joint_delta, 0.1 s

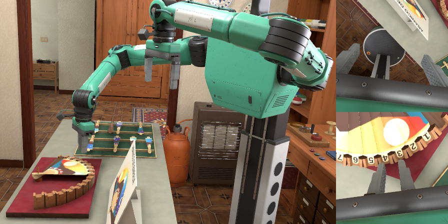R joints 68 64 -91 97 -103 70 40, 542 -411 108, 2 -1 -100, -7 -100 1, 23. L joints 106 17 -86 99 107 -97 84, 498 -9 461, 0 0 -100, 0 -100 0, 110. Torso joints 753. Base. Camera 1213 806 672, -65 -70 -27, -74 66 7

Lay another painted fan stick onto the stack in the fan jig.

R493575477591486481412500 L501500501499501499500500 T498 B500500500
